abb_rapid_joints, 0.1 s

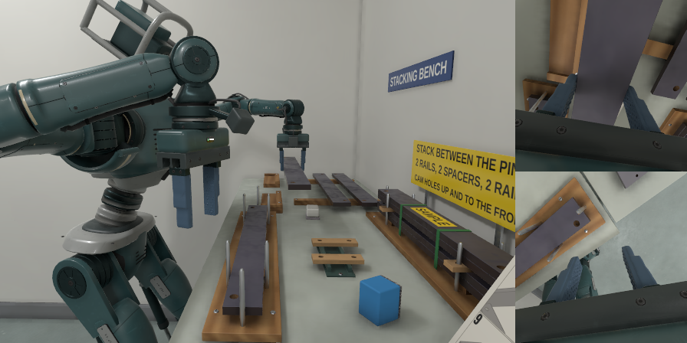R joints 94 86 -75 115 -81 107 45, 347 -413 197, 0 0 -100, -26 -97 0, 56. L joints 120 65 -117 107 -79 87 -44, 428 334 151, 0 1 -100, 99 13 0, 62. Torso joints 390. Base. Camera 514 -863 335, -17 97 -16, 98 17 -1
T_ROB_R: MoveAbsJ [94.0,86.5,-74.8,114.7,-81.4,107.1,44.5], vmax, fine, tool0;
T_ROB_R: g_MoveTo 55.6;
T_ROB_L: MoveAbsJ [120.1,65.1,-117.3,106.8,-78.5,87.4,-43.9], vmax, fine, tool0;
T_ROB_L: g_MoveTo 61.8;
Set_torso [390.4];
Set_base [0.0,0.0,0.0];

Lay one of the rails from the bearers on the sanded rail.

T_ROB_R: MoveAbsJ [94.0,86.6,-74.8,114.6,-81.4,107.0,44.5], vmax, fine, tool0;
T_ROB_L: MoveAbsJ [119.3,59.4,-115.8,111.0,-76.4,85.3,-35.0], vmax, fine, tool0;
T_ROB_L: g_MoveTo 51.9;
Set_base [0.0,0.1,0.0];
